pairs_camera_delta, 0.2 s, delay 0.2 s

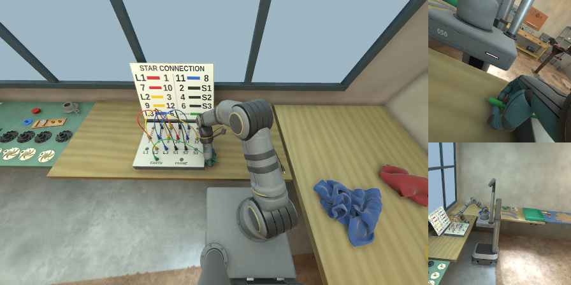R -1 97 720, 31 58 75, -27 81 -52, 8, tips 14 22 91, 15 50 92, 5 36 62. Base. Head 0 57. Camera 663, 0 -54 -84

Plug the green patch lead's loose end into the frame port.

position x=+0 y=+0 z=+0 grip=-1 thumb thumb_x=-1 thumb_y=-2 thumb_z=+0 index index_x=+1 index_y=-6 index_z=+0 middle middle_x=+0 middle_y=+0 middle_z=+0 | base forward=+0 left=+0 turn_left=+0.0 | head pan=-0.1 tilt=+0.0
